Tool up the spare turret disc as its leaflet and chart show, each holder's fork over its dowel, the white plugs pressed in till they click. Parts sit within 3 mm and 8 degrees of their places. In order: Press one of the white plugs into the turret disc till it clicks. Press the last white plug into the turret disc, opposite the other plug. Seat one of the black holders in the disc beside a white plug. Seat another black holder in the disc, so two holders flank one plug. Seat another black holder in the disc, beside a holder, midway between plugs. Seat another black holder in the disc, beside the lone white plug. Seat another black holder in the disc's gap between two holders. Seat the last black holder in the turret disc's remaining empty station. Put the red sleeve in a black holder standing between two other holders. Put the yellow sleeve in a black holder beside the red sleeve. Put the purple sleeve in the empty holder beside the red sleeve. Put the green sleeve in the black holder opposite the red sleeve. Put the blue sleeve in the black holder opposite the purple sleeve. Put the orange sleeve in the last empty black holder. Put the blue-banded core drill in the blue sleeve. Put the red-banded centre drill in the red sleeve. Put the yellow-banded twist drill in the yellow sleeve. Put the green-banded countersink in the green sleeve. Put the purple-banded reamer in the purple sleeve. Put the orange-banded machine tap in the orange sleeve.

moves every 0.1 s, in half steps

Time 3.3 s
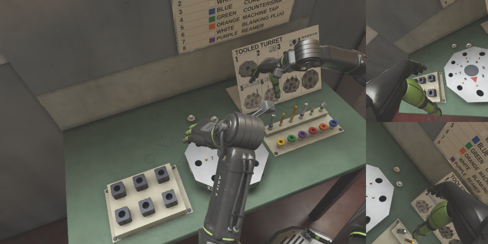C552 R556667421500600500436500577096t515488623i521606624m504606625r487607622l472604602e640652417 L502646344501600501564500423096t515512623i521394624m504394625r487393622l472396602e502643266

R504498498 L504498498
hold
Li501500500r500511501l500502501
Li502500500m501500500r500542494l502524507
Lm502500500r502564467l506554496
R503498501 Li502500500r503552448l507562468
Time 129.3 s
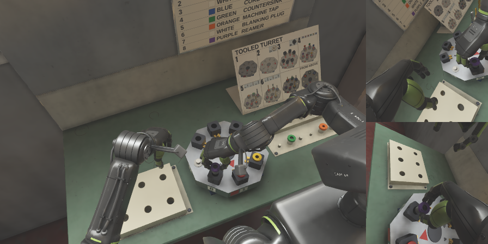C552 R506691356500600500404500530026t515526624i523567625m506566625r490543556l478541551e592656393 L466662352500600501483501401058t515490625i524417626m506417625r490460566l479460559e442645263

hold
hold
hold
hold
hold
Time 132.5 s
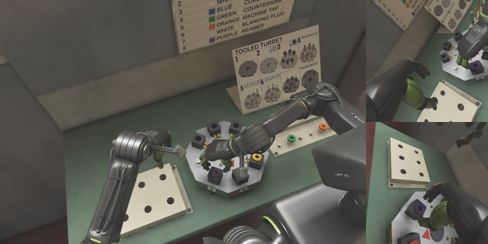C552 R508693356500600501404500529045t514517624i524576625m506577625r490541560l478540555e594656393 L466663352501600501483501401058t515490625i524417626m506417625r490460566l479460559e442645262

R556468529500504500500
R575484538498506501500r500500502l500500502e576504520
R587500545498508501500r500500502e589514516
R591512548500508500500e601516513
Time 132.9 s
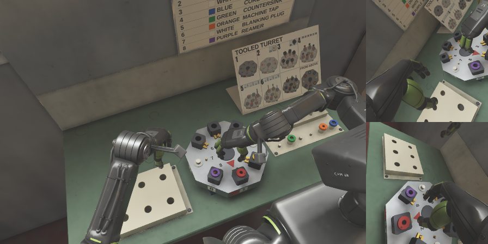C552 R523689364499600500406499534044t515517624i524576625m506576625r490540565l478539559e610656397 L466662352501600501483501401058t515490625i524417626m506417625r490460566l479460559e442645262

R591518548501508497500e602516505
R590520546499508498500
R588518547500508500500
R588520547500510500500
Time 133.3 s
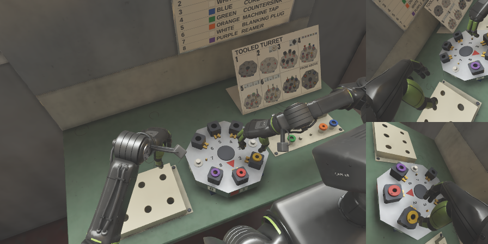C552 R542694375500600500408500540044t515517624i524576625m506576625r490540566l478539559e635660397 L466662352501600501483501401058t515490625i524417626m506417625r490460566l479460559e442645262

R591518548499510498500
R591518548499508498500
R589520549500508500500
R588522547500510500500
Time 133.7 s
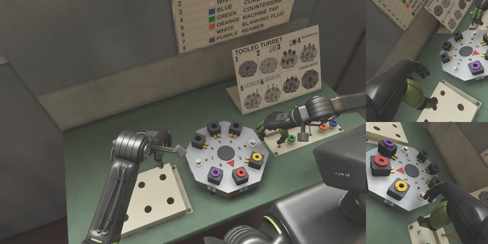C552 R562698387500600500411500546044t515517624i524576625m506576625r490540566l478539559e659661388 L466662352501600501483501401058t515490625i524417626m506417625r490460566l479460559e442645262

R588524547502510499500
R587528545502508499500
R581536542500508500500
R567546535
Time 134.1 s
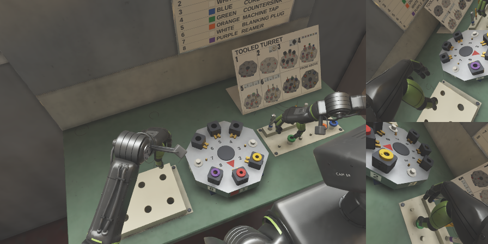C552 R580705397500600500415499552044t515517624i524576625m506576625r490540566l478539559e677660375 L466662352501600501483501401058t515490625i524417626m506417625r490460566l479460559e442645262

R550554527500504500500
R529554515
R512548503
R504534500
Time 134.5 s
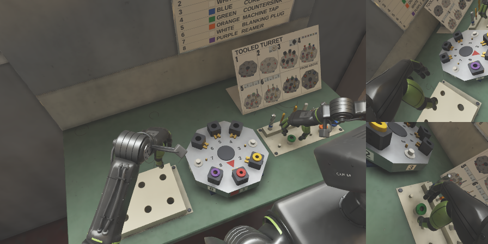C552 R587717401500600500415500553044t515517624i524576625m506576625r490540566l478539559e682662369 L467662352500600500483501401058t515490625i524417626m506417625r490460566l479460559e442645262

R501520497
hold
R501500497
hold
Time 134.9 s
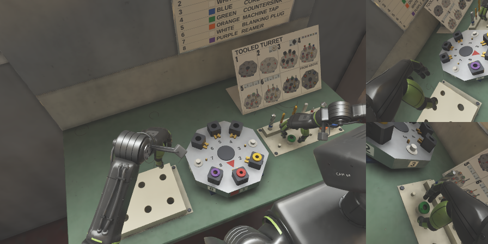C552 R587720401500600500415500553044t515517624i524576625m506576625r490540566l478539559e682662369 L466662352500600501483501401058t515490625i524417626m506417625r490460566l479460559e442645262

hold
hold
hold
R499498498
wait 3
Rt500505500i500495500m500495500
hold
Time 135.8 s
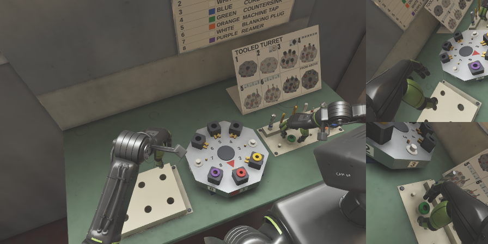C552 R587720401500600500415500553043t515518624i524576625m506575625r490540566l478539559e682663369 L466662352500600500483501401058t515490625i524417626m506417625r490460566l479460559e442645262

Rt500505500
Rt500504500i500496500m500495500
Rt500504500i500496500
Rt500504500i500496500m500496500
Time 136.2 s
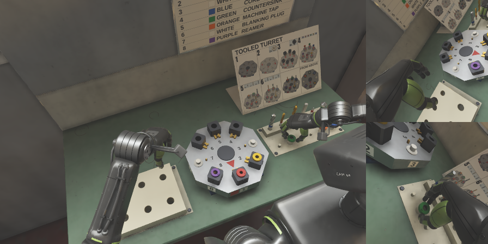C552 R587720401500600500415500553031t515524625i524569625m506569625r490540566l478539559e682663369 L466662352500600500483501401058t515490625i524417626m506417625r490460566l479460559e442645262

Rt500505500i500496500m500495500
Rt499500500i500495500
Rt500502500i500499500m500499500
Rt500507498i500498499m500499499r500500499
Rt501513497i499498499m500498498r500500497l501500497
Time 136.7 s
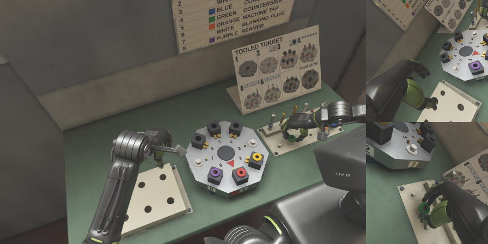C552 R587720401500600500415500553027t515526625i524567625m506567625r490540565l478539559e682663369 L466662352500600500483501401058t515490625i524417626m506417625r490460566l479460559e442645262

Rt501514497i499496499m500496498
R501492497t501511497i499495498m500495498r500500497
R501480497i499493498m500494498r500500497l501501498
R499462498l501501498
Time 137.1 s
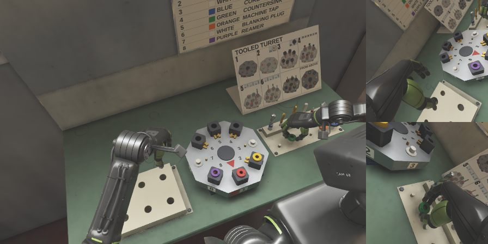C552 R587717401500600500416500554025t515527624i524567625m506567625r490540561l479540556e682662369 L466662352500600500483501401058t515490625i524417626m506417625r490460566l479460559e442645262

R498440501i499494499r500500497l500501498
R489430501e491480513
R472428502500502500500r500501497l500500498e474484530
R451436503499506498500e455490550
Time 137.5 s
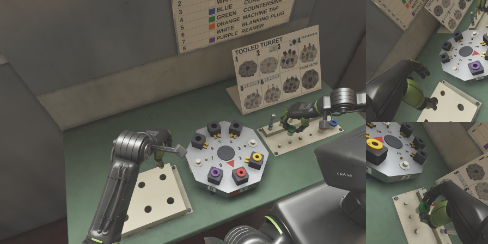C552 R583702401500600500416500555025t515527624i524567625m506567625r490541559l479540553e680659372 L467662352500600501483501401058t515490625i524417626m506417625r490460566l479460559e442645262

R428444507500508500500r500501498l500501498
R411452508500510500500
R400462509500510500500r499501498l500501499
R396470509502510499500
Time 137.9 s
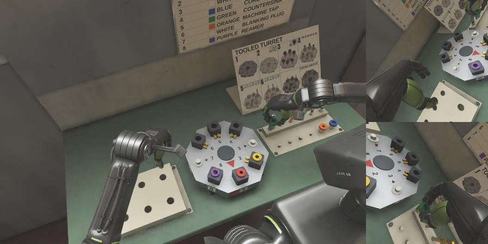C552 R562693404500600500420500560025t515527624i524567625m506567625r490542557l478541552e661658387 L466663352500600500483500401058t515490625i524417626m506417625r490460566l479460559e442645262

R393476508502512499500
R393480508501512502500
R393482508501512502500
R394482510503512501500
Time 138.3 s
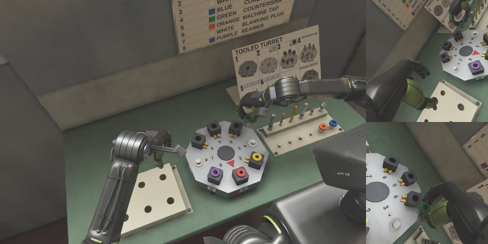C552 R538689405500600500426501568025t515527624i524567625m506567625r490542556l478541552e635657397 L466663352500600500483501401058t515490625i524417626m506417625r490460566l479460559e442645262

R396482509503510501500
R399484510501510502500
R403486510501510502500
R418494509
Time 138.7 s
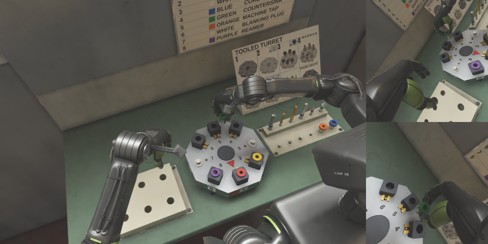C552 R515687408501600500431501573025t515527624i524567625m506567625r490542556l478541552e610653398 L466663352501600500483501401058t515490625i524417626m506417625r490460566l479460559e442645262

R441508506501502502500
R469518504501502502500
R490518502
R502512499
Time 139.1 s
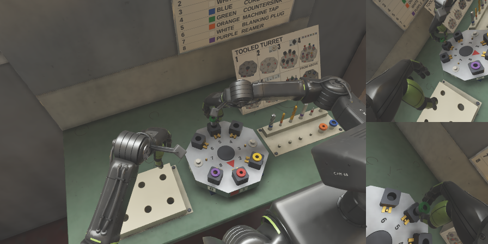C552 R508690408500600500432500573025t515527624i524567625m506567625r490542556l478541552e602654396 L466663352501600501483501401058t515490625i524417626m506417625r490460566l479460559e442645262

R504506498
hold
hold
hold
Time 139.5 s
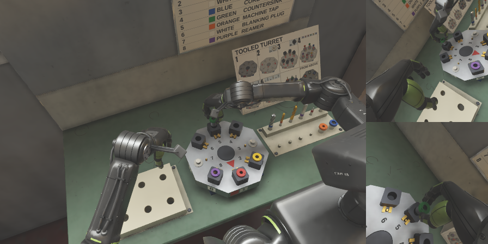C552 R508691408500600500432500573025t515527624i524567625m506567625r490542556l478541552e602655396 L466662352501600501483501401058t515490625i524417626m506417625r490460566l479460559e442645262

R504500498
R505504497
R505512497
R505518497
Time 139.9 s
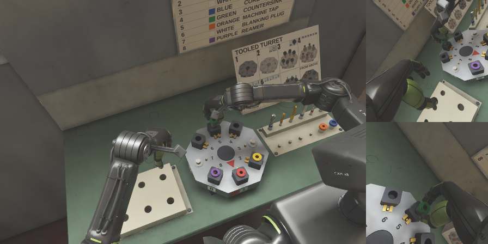C552 R508694408500600500432500573025t515527624i524567625m506567625r490542556l478541552e602656396 L466663352501600501483501401058t515490625i524417626m506417625r490460566l479460559e442645262

R504522498
R504524498
R504522498
R502516499
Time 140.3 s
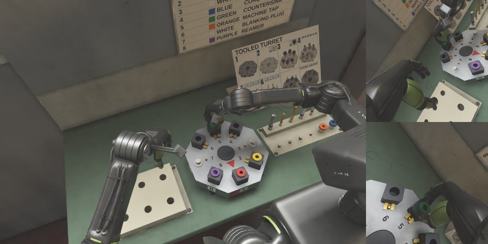C552 R509699408500600500432500573025t515527624i524567625m506567625r490542556l478541552e603659396 L466663352501600501483501401058t515490625i524417626m506417625r490460566l479460559e442645262

R502508499
R503504496
hold
hold
R502498499t500508498i500496499m500496499r500501500
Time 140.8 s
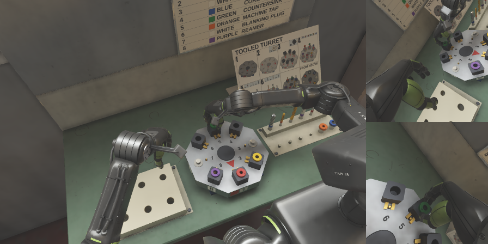C552 R509700408500600500432500574025t515527624i523567625m506567625r490542556l478541552e603659396 L466663352501600501483501401058t515490625i524417626m506417625r490460566l479460559e442645262

R502496499t500503500i500499500m500499500
Rt500499500i500501500m500501500r500499500
R504494498t500497500i500503500m500503500r500499500
R504486498t500495500i500505500m500505500
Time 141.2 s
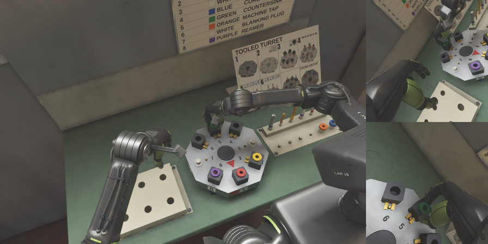C552 R509700408500600500432500573030t515524624i524569625m506569625r490541556l478541552e603659396 L466663352501600501483501401058t515490625i524417626m506417625r490460566l479460559e442645262

R504474498t500492500i500508500m500509500r500499504l500499502
R513466499m500507500l501498506
R525462502t500496500r500499507
R553470504500506500500l500499502
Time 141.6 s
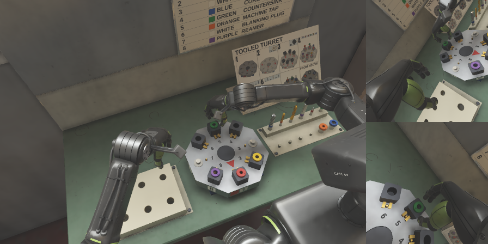C552 R512693408500600500433500574044t515517624i524576625m506576625r490540562l479539557e605656397 L466663352501600501483501401058t515490625i524417626m506417625r490460566l479460559e442645262

R580480505500510500500r500500504l500500502
R597488505500516500500r500500502l500500502
R606494506500522500500r500500502
R609498507500528500500
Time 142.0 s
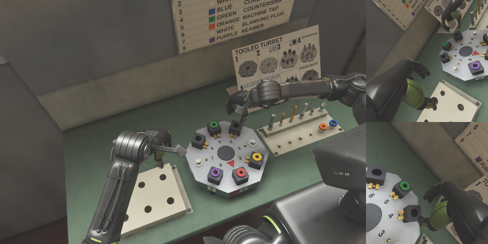C552 R533691410499600501444499583045t515517624i524576625m506577625r490540565l478539559e622655398 L467662352501600501483501401058t515490625i524417626m506417625r490460566l479460559e442645262

R609498507499532498500
R609496507499532498500l500500501
R609496507499532498500e579506485
R610498508499532498500
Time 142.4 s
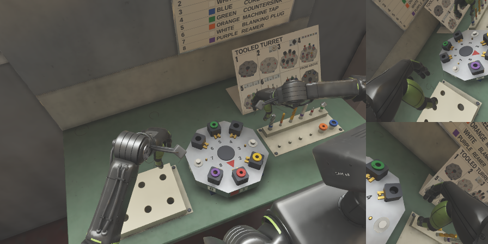C552 R557690412500600501465499594045t515517624i524576625m506577625r490540566l478539560e640655396 L466663352501600501483501401058t515490625i524417626m506417625r490460566l479460559e442645262

R612498508497532499500
R611496506497532499500l501500500
R609498507500532500500
R609500507500532500500
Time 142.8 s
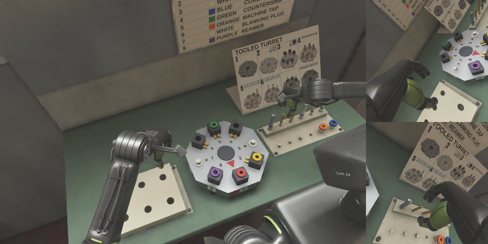C552 R581690414499600500489499599045t515517624i524576625m506577625r490540566l479539560e658655389 L466662352501600501483501401058t515490625i524417626m506417625r490460566l479460559e442645262

R609500507499532498500
R609504507499532498500
R607510507499532498500
R606516506499530498500
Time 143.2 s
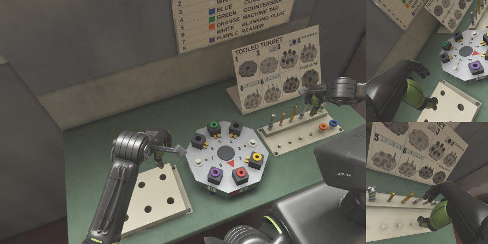C552 R605692416500600500514500599045t515517624i524576625m506577625r490540566l479539560e675654377 L466662352501600501483501401058t515490625i524417626m506417625r490460566l479460559e442645262

R604520505500530500500
R597528505502530499500
R587536506502528499500
R572542502499522498500
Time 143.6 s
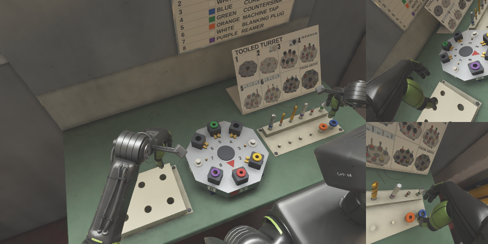C552 R625700417500600500535500594045t515517624i524576625m506577625r490540566l479539560e687654364 L467662352500600501483501401058t515490625i524417626m506417625r490460566l479460559e442645262

R556544502499514498500
R543552502500510500500
R531560501500508500500
R519560498
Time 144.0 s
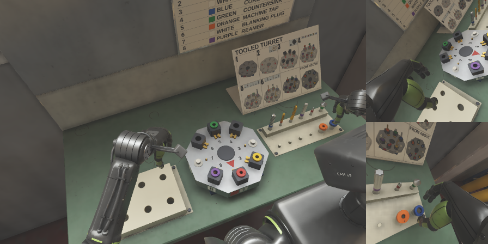C552 R634712418500600500541500591045t515517624i524576625m506577625r490540566l479539560e690654358 L467662352500600500483501401058t515490625i524417626m506417625r490460566l479460559e442645262

R508552498
R504536498
R499520498
R499508498
